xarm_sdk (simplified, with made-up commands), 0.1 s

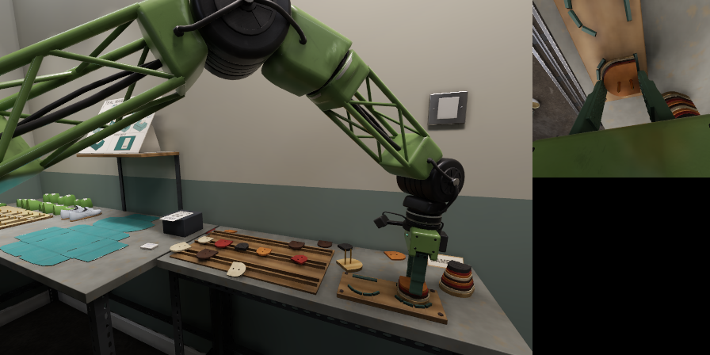R 1006 -258 40, -3 5 -100, 87 50 0, 51. Base. Camera 461 -479 357, 56 81 -14, 82 -57 -2
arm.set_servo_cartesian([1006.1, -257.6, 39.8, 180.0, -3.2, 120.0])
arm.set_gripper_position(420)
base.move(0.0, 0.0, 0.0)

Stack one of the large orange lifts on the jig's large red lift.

arm.set_servo_cartesian([1006.2, -257.6, 39.0, 180.5, -3.3, 119.9])
arm.set_gripper_position(544)
base.move(0.1, 0.0, 0.0)
